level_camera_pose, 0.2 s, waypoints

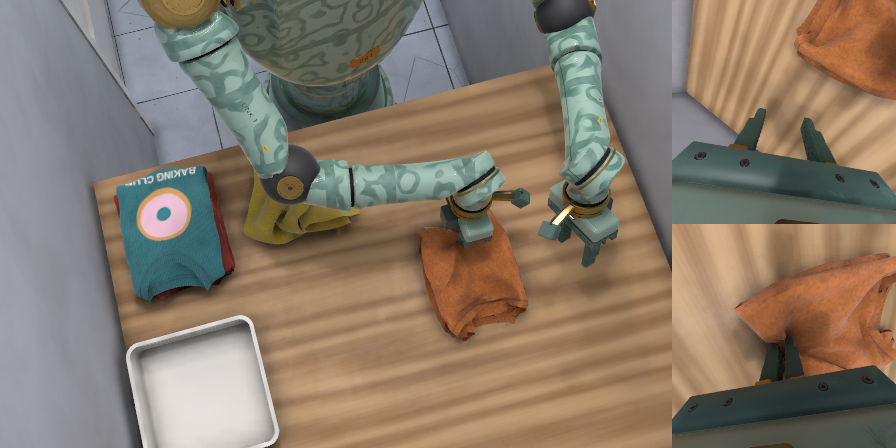R 217 1282 309, 5 98 -21, 27 -21 -94, 5. L 390 1187 266, 15 91 -37, -47 40 79, 50. Base. Camera 1302, -1 97 25, 100 1 0
R554821327505598479527479406005 L597797316515591463453540579050 B500500500

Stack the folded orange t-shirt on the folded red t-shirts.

R554821327505598479527479406002 L598797316
